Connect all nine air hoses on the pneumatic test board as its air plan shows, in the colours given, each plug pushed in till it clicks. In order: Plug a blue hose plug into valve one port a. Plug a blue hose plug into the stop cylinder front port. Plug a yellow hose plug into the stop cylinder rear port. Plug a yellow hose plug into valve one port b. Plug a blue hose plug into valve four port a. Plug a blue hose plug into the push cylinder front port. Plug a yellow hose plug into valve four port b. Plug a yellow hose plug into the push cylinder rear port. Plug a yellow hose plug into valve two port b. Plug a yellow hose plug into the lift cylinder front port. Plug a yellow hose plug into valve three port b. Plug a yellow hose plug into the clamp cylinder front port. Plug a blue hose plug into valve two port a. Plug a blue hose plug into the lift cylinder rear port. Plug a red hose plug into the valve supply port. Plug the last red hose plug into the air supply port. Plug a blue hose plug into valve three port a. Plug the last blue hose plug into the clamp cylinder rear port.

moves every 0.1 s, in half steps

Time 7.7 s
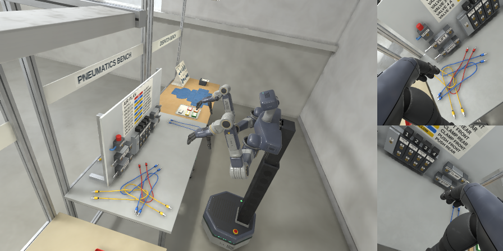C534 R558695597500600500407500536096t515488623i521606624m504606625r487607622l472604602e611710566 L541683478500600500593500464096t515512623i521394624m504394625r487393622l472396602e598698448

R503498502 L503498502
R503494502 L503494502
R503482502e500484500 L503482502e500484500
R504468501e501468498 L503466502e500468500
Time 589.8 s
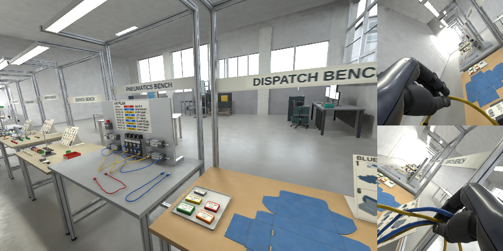C511 R833544345444575535437433540000t512541625i518554626m504557625r487550622l472551609e897597304 L780544260443574536563567460000t517460626i523445627m504445624r487451622l473449609e835596204

B500571500
B500570500
B500569500
B500567500
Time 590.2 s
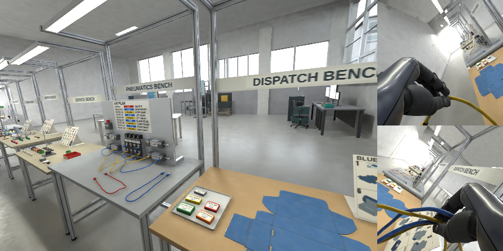C511 R817544319444575535437433540000t512541625i518554626m504557625r487550622l472551609e881597278 L763544233443574536563567460000t517460626i523445627m504445624r487451622l473449609e818596178

B500566500
B500564500
B500561500
B500558500
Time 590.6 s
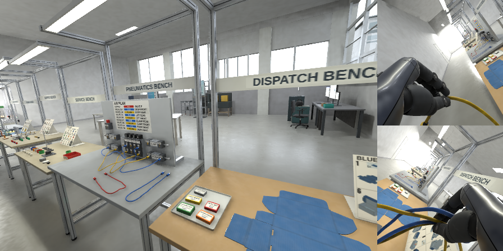C511 R799544291444575536437433540000t512540625i518554626m504557625r487550622l472551609e866597254 L746544206443574536563567460000t517460626i523445627m504445624r487451622l473449609e803596154

B500556500
B500553500
B500548500
B500544500
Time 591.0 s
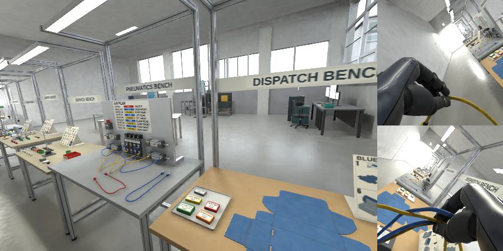C511 R787544271444575536437433540000t512540625i518554626m504557625r487550622l472551609e853597234 L734544186443574536563567460000t517460626i523445627m504445624r487451622l473449609e791596134

B500540500
L505498503 B500536500
B500531500
B500527500
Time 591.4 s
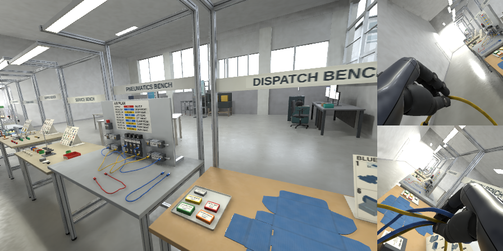C511 R779544259444575536437433540000t512540625i518554626m504557625r487550622l472551609e845597221 L726544174443574536563567460000t517460626i523445627m504445624r487451622l473449609e783596121

B500522500
B500516500
B500511500
B500506500
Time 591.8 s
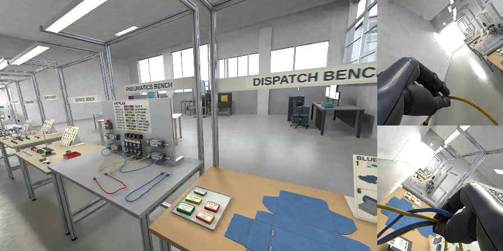C511 R774544251444575536437433539000t512540625i518554626m504557625r487550622l472551609e841597214 L721544166443574536563567460000t517460626i523445627m504445624r487451622l473449609e778596114

B500503499
B500503497
B500507494
B500512490
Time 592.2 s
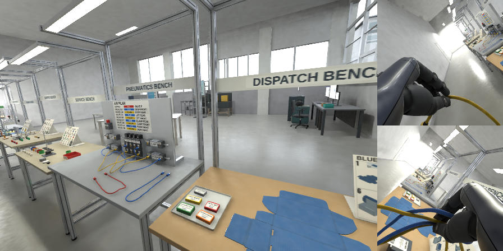C511 R775544251444575536437434540000t512540625i518554626m504557625r487550622l472551609e840597212 L721544167444574536562567460000t517460626i523445627m504445624r487451622l473449609e777596113

B501516486
B501520483
B501525480
B501528477
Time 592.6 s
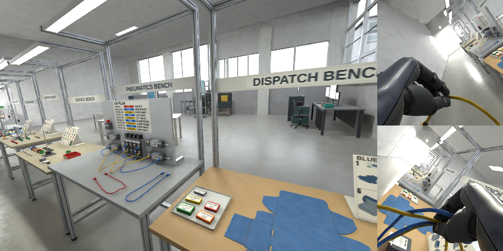C511 R775544247446575539439434543000t512540625i518554626m504557625r487550622l472551609e838597205 L717544165446574539560567457000t517460626i523445627m504445624r487451622l473449609e770596109

B502532474
B502535470
B502539467
B503542464
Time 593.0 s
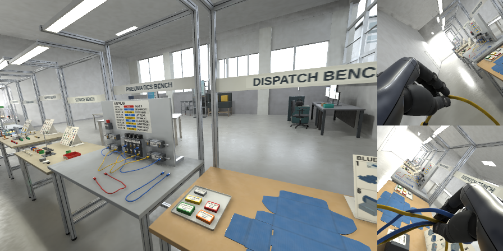C511 R775544241450575543443433549000t512541625i518554626m504557625r487550622l472551609e835597193 L710544164449574544556567451000t517460626i523445627m504445624r487451622l473449609e758596104

B503546462
B503549459
B504552456
B504555454
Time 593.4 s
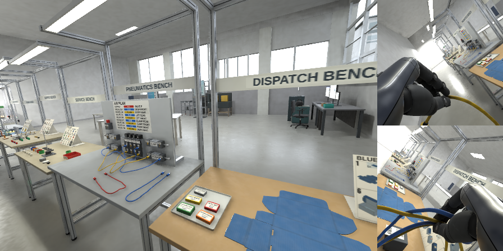C511 R774544231455575549450433555000t512541625i518554626m504557625r487550622l472551609e827597177 L700544164455574550550567445000t517460626i523445627m504445624r487451622l473449609e740596098

B504558452
B505560450
B505562448
B505564446
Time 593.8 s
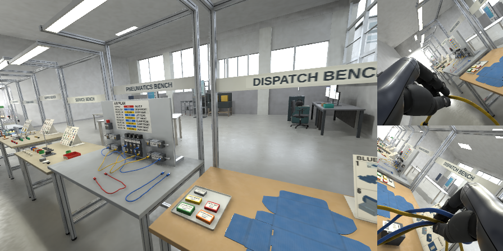C511 R771544220463575556459433562000t512541625i518554626m504557625r487550622l472551609e815597158 L687544165463574556541567438000t517461626i523445627m504445624r487451622l473449609e717596093

B505566445
B506567444
B506568442
Li497517493 B506569441
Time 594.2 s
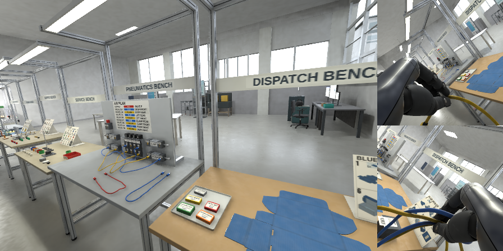C511 R766544208474575561470433568000t512541625i518554626m504557625r487550622l472551609e799597140 L674544168473574562529567432000t517461626i523445627m504445624r487451622l473449609e691596093

B505571441
B506571440
B506572440
B506572440
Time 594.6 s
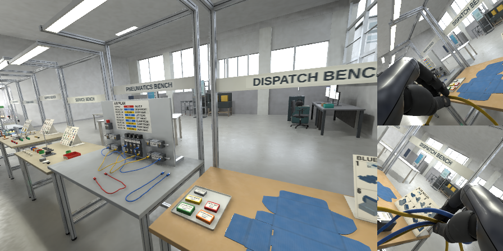C511 R759544198484575565482433572000t512541625i518554626m504557625r487550622l472551609e778597124 L662544173484574565518567428000t517460626i522445627m504445623r487451622l473449609e664596097

B506571440
B506571440
B506571441
B506570441
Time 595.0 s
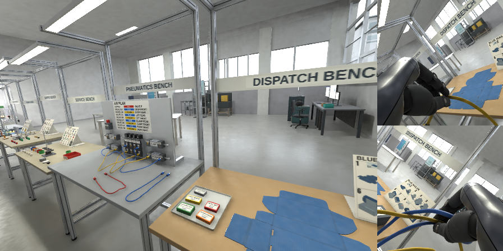C511 R749544187497575567497433575000t511541625i518554626m504557624r487550622l472551609e755597112 L648544183497574567503567426000t517460626i522445627m504445623r487451622l473449609e637596106

B506568442
B505567444
B505566445
B505564446
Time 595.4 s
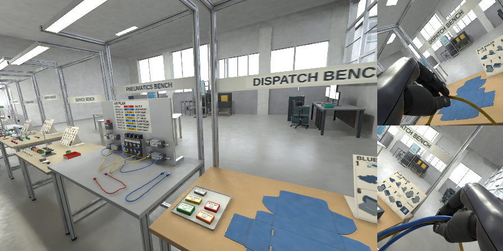C511 R738544180509575566510433574000t511542624i518554626m504557624r487550622l472551609e731597104 L638544193509574566490567426000t517460626i522445627m504445623r487451622l473449609e614596119

B505562448
B505559450
B504557452
B504555454
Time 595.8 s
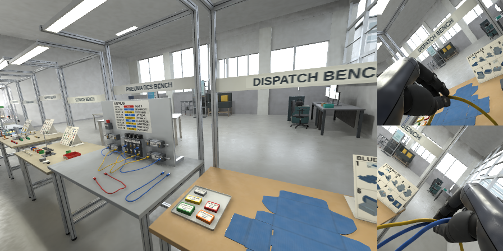C511 R728544175519575564521433572000t511541624i518554626m504557624r487550622l472551609e709597101 L631544204519574564479567429000t517460626i522445627m504445623r487451622l473449609e596596134

B504552457
B503549459
B502546462
B503542464
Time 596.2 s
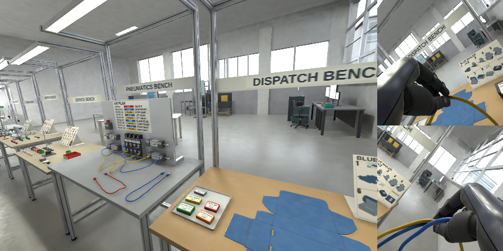C511 R718544172527575561530433568000t511542624i518554626m504557624r487550622l472551609e691597101 L626544213527574561470567432000t517460626i522445627m504445623r487451622l473449609e583596148

B503539467
B502535470
B501532474
B501528477
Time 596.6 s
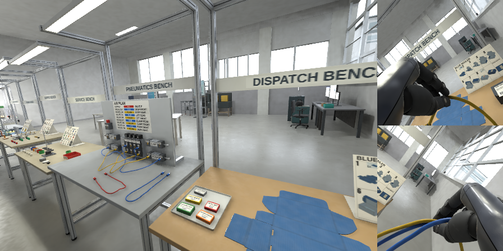C511 R712544171533575558536433565000t511542624i518554626m504557624r487550622l472551609e678597103 L624544220533574558464567435000t517460626i522445627m504445623r487451622l473449609e575596160

B501524480
B501519483
B501516487
B501512490
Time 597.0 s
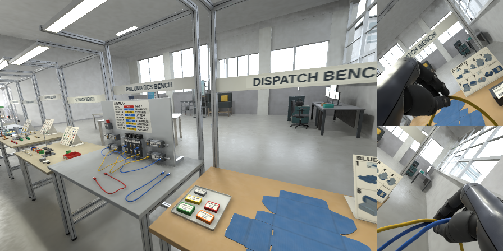C511 R708544170535575556539433563000t511542624i518554626m504557624r487550622l472551609e670597104 L623544223536574557461567437000t517460626i522445627m504445623r487451622l473449609e571596167

B500508493
hold
B500502500
B500503500
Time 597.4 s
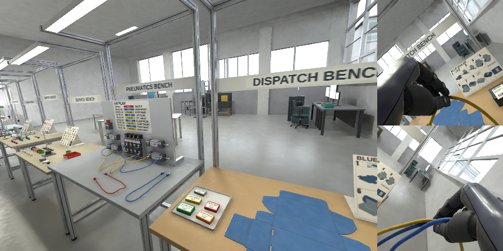C511 R707544170536575556540433563000t511542624i518554626m504557624r487550622l472551609e669597105 L622544225537574556460567438000t517460626i522445627m504445623r487451622l473449609e569596168

B500506500
B501510500
B501514500
B501517500
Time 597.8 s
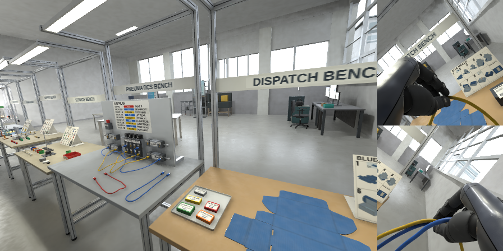C511 R704544172536575556541433563000t511542624i518554626m504557624r487550622l472551609e665597107 L620544227536574556459567438000t517460626i522445627m504445623r487451622l473449609e566596171

B500520500
B500523500
B501525500
B501528500
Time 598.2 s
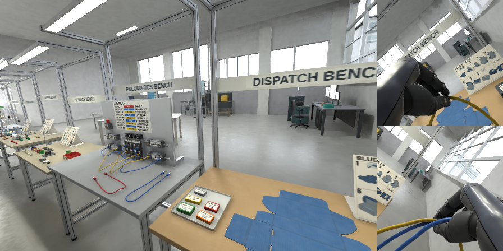C511 R696544178536575556540433563000t511542624i518554626m504557624r487550622l472551609e657597113 L611544232536574556459567438000t517460626i522445627m504445623r487451622l473449609e558596176

B501531500
B501534500
B502537500
B502540500
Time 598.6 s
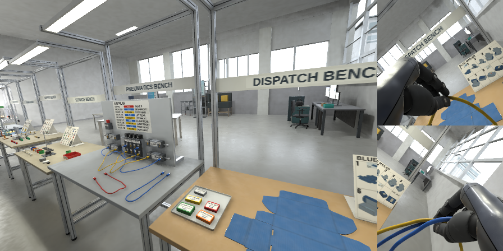C511 R684544186536575556540433563000t511542624i518554626m504557624r487550622l472551609e645597121 L599544241536574556459567438000t517460626i522445627m504445623r487451622l473449609e546596185

B501543500
B501545500
B502547500
B502550500
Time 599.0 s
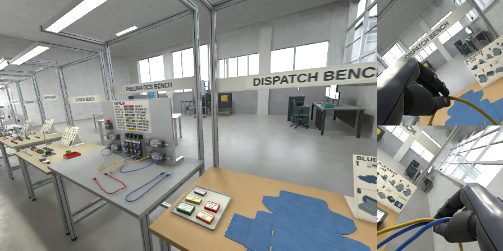C511 R668544198536575556540433563000t511542624i518554626m504557624r487550622l472551609e629597132 L583544252536574556459567438000t517460626i522445627m504445623r487451622l473449609e530596196

B501552500
B501554501
B502556501
B502559500
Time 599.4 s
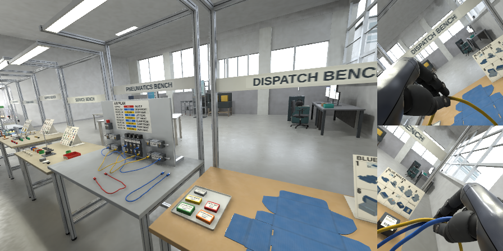C511 R651544209536575556540433563000t511542624i518554626m504557624r487550622l472551609e609597146 L566544264536574556460567438000t517460626i522445627m504445623r487451622l473449609e510596209

B502560500
B502562500
B502564500
B502565500
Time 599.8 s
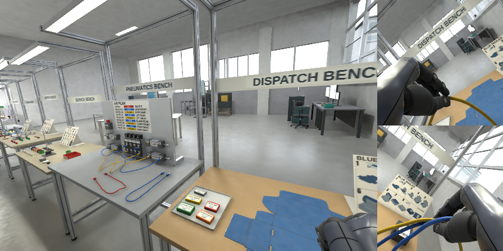C511 R626544227536575556540433563000t511542624i518554626m504557624r487550622l472551609e587597161 L541544281536574556459567438000t517460626i522445627m504445623r487451622l473449609e488596225

B503566500
B503568500
B502569500
B502570500
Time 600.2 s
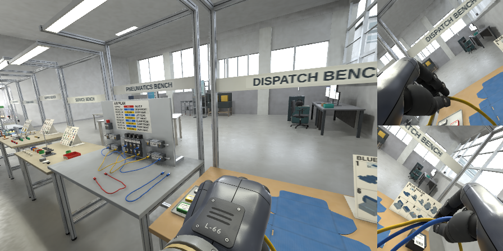C511 R601544244536575556540433563000t511542624i518554626m504557624r487550622l472551609e562597178 L517544298536574556459567438000t517460626i522445627m504445623r487451622l473449609e463596242

B502571500
B503572500
B503572500
B502572500
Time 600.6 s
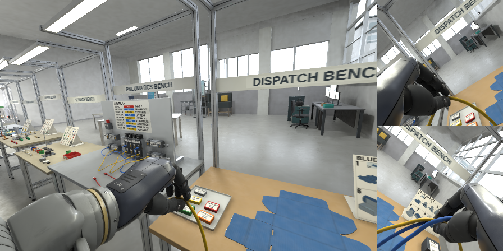C511 R575544262536575556540433563000t511542624i518554626m504557624r487550622l472551609e537597196 L490544316536574556460567438000t517460626i522445627m504445623r487451622l473449609e437596260

B502573500
B503573500
B503573500
B502573500
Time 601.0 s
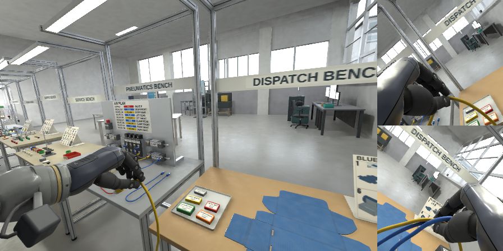C511 R549544280536575556540433563000t511542624i518554626m504557624r487550622l472551609e510597215 L464544335536574556460567438000t517460626i522445627m504445623r487451622l473449609e411596278

B502573500
B502573500
B502573500
B502572500
